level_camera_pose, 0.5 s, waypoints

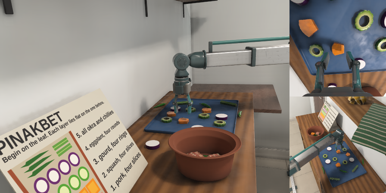R 147 384 1114, 0 100 0, 91 0 -42, 50. Base. Camera 447, -2 26 96, 100 8 0
R537596528500600500591500458050 B500500500

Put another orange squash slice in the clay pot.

R537607529500600500592500461061
